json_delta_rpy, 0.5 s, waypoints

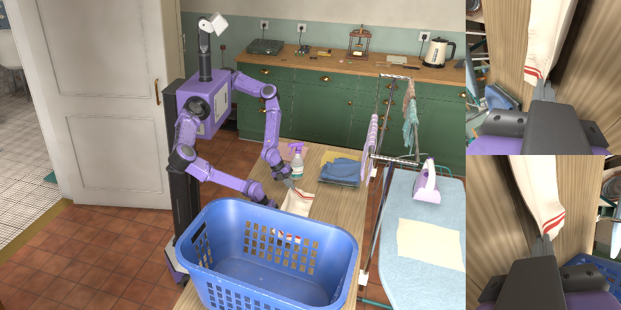R 524 -412 861, 58 -2 -82, 82 -3 58, 3. L 534 -113 861, 58 -2 -82, -82 3 -58, 3. Base. Camera 733 -1700 2032, -26 81 -53, 95 30 -1

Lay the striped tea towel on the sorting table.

{"right": {"position": {"x": -61.8, "y": 2.2, "z": -36.8}, "rotation": {"roll": 0.0, "pitch": 0.1, "yaw": 0.1}, "grip": 0.05}, "left": {"position": {"x": -61.9, "y": 2.2, "z": -36.6}, "rotation": {"roll": 0.1, "pitch": 0.1, "yaw": 0.0}, "grip": 0.05}, "base": {"forward": 0.1, "left": 0.0, "turn_left": 0.0}}
